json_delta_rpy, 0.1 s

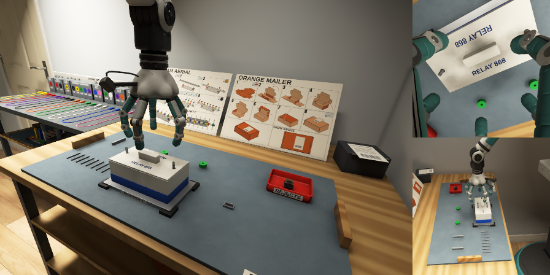R 577 -33 156, -2 1 -100, 100 -3 -2, 114, tips 0 -68 147, 60 -20 147, 36 50 147, -38 52 147, -61 -20 147. Base. Camera 166 -254 338, 90 21 -38, 25 -97 5

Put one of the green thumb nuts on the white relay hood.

{"arm": {"position": {"x": 14.8, "y": -11.7, "z": -0.7}, "rotation": {"roll": 0.0, "pitch": -0.5, "yaw": 8.4}, "grip": 0.60, "thumb": {"thumb_x": 0.0, "thumb_y": 3.0, "thumb_z": 0.0}, "index": {"index_x": -3.1, "index_y": 0.4, "index_z": 0.0}, "middle": {"middle_x": -2.2, "middle_y": -2.7, "middle_z": 0.0}, "ring": {"ring_x": 1.8, "ring_y": -2.6, "ring_z": 0.0}, "little": {"little_x": 3.0, "little_y": 1.9, "little_z": 0.0}}}
